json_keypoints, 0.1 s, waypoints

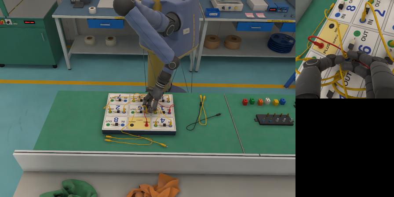R 417 -765 68, -5 -53 -85, -89 41 -21, 0, tips 0 -11 161, 15 14 164, -15 2 154. Base. Camera 1166 -1550 1194, -50 53 -68, 71 70 2
{"arm": {"points": [422.7, -700.7, 169.6, 426.0, -768.7, 70.2, 408.2, -760.5, 66.0], "thumb": [0.0, -11.1, 161.1], "index": [15.2, 13.8, 163.6], "middle": [-15.2, 1.9, 154.0]}, "base": [0.0, 0.0, 0.000]}

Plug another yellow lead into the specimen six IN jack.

{"arm": {"points": [422.6, -710.4, 169.6, 426.5, -767.4, 63.7, 408.8, -758.9, 60.3], "thumb": [0.0, 12.9, 143.1], "index": [15.2, -10.5, 148.6], "middle": [-15.2, -2.3, 151.1]}, "base": [0.1, 0.1, 0.001]}
